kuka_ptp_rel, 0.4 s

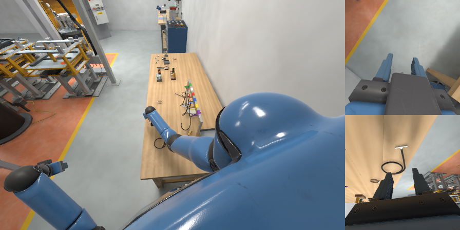R joints 4 30 58 -6 -55 6, 730 -281 94, 55 -12 -83, 16 99 -4, 47. L joints 10 13 120 0 -100 -20, 568 300 274, 52 9 -85, -13 -98 -18, 47. Torso joints 778. Base. Head -38 50. Camera 92 -47 880, 51 -39 -77, -61 -79 0

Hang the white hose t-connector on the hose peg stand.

R: PTP_REL {A1 0.04, A2 1.38, A3 -7.16, A4 0.63, A5 5.84, A6 1.59}
L: PTP_REL {A1 0.04, A2 0.03, A3 -0.09, A4 0.03, A5 0.05, A6 -0.02}
